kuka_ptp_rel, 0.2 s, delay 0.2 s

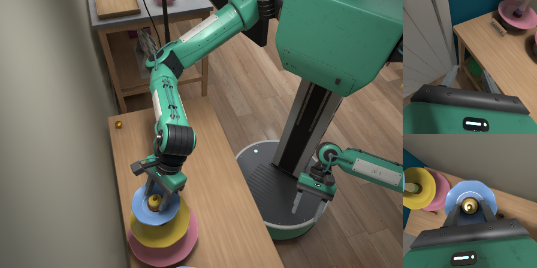R joints 65 25 -61 85 43 -91 -125, 742 -150 287, 42 -7 -91, -12 -99 2, 51. L joints 23 45 -73 130 -12 -91 -91, 436 195 120, 70 17 -70, 23 -97 -1, 59. Torso joints 744. Base. Camera 956 170 1051, -48 -37 -79, -62 79 1

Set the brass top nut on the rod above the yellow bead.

R: PTP_REL {A1 0.10, A2 0.18, A3 0.11, A4 0.90, A5 0.16, A6 -0.68, A7 0.42}
